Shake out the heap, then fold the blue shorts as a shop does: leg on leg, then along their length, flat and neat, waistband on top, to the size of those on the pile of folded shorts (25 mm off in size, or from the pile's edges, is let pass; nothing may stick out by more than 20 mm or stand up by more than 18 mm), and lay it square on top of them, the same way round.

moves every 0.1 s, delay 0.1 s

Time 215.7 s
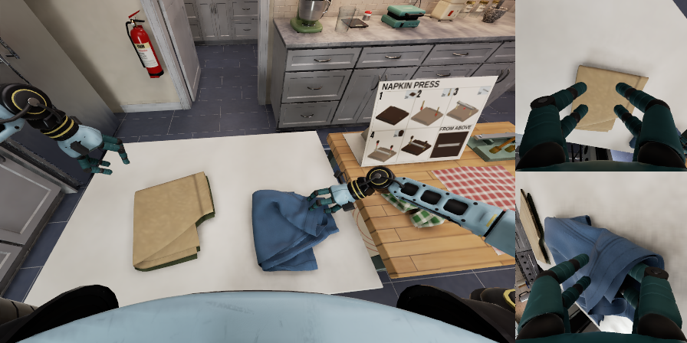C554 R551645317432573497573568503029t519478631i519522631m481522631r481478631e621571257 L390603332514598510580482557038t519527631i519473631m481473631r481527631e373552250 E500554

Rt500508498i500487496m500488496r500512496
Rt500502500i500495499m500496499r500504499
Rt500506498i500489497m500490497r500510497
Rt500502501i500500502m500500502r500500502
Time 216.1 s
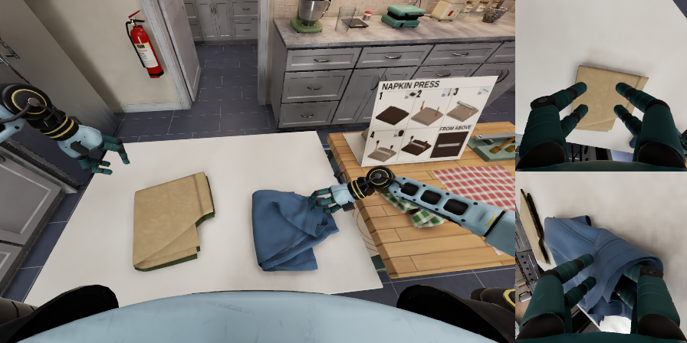C554 R551645317432573497573568503016t519483630i519514629m481515629r481486629e621571257 L390603332514598510580482557038t519527631i519473631m481473631r481527631e373552250 E500554

Rm500500502r500500502
Rt500501501i500502502m500501502
Rt500506498i500490496m500491497r500510497
Rt499500500i500499500m500501500r500500501
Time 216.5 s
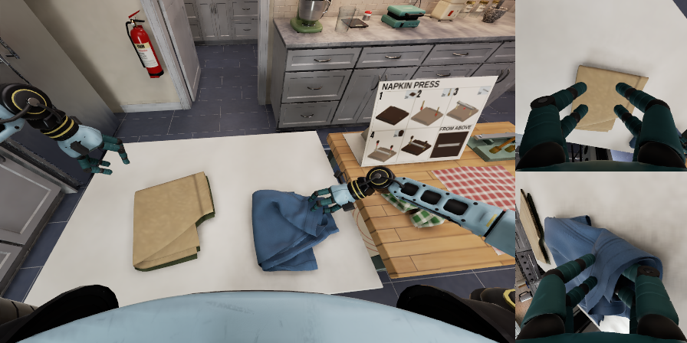C554 R551645317432573497573568503012t519485631i519514631m481514631r481487631e621571257 L390603332514598510580482557038t519527631i519473631m481473631r481527631e373552250 E500554

Rt500505498i500492497m500493497r500508497
Rt500512495i500481491m500481491r500519490
Rt500521489i500470480m500469480r500531479
Rt500521488i500470479m500469479r500531478
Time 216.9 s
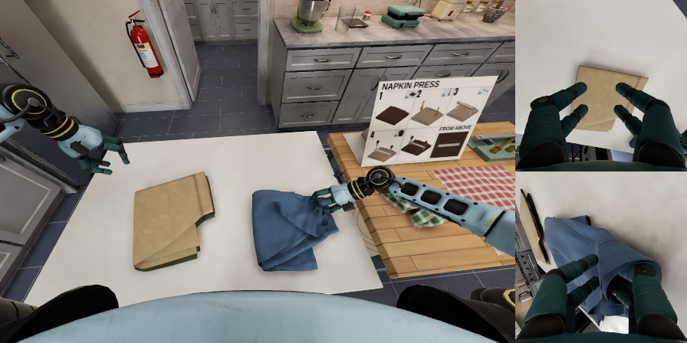C554 R551645317432573497573568503001t519490629i519506628m481508629r481492629e621571257 L390603332514598510580482557038t519527631i519473631m481473631r481527631e373552250 E500554

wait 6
R501498502500499500500
R502496505500497500500
R503495510500495500500
R503495513500493500500
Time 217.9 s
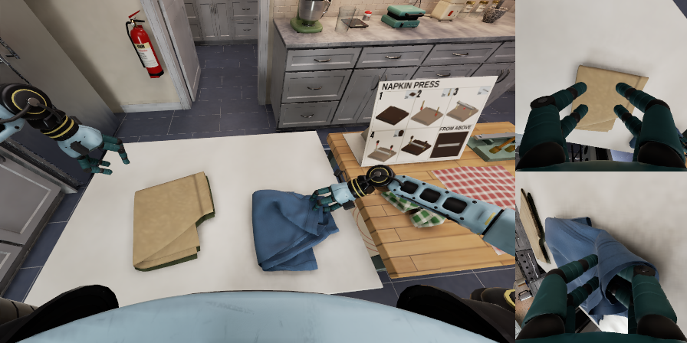C554 R552644318432573495573568505001t519490629i519506628m481508629r481492629e620571259 L390603332514598510580482557038t519527631i519473631m481473631r481527631e373552250 E500554

R503495516500492500500
R502496516500492500500
R502497517501492500500
R502499517501492500500
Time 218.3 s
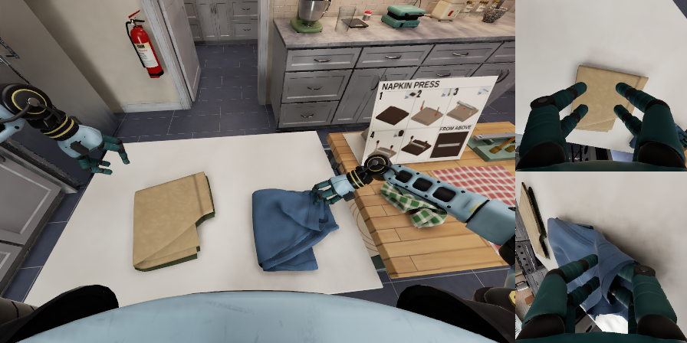C554 R553643324433573489572568512001t519490629i519506628m481508629r481492629e617574264 L390603332514598510580482557038t519527631i519473631m481473631r481527631e373552250 E500554

R502499517501492500500
R501499517500492499500
R500499517500492499500
R499500518500492499500
